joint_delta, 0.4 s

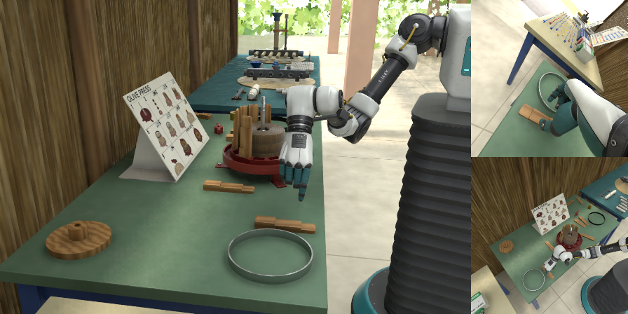R joints 31 24 94 34 -85 -13, 570 -337 105, 0 0 -100, 95 30 0, 26, tips 15 18 124, 15 75 125, 6 44 74, -10 41 66, -22 39 59. Torso joints 303. Base. Camera 1488 -35 560, -83 -43 -36, -47 89 0

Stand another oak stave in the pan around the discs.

R494496490497513494499t500500501i500500501m500500500r500500500l500500499 B500500500
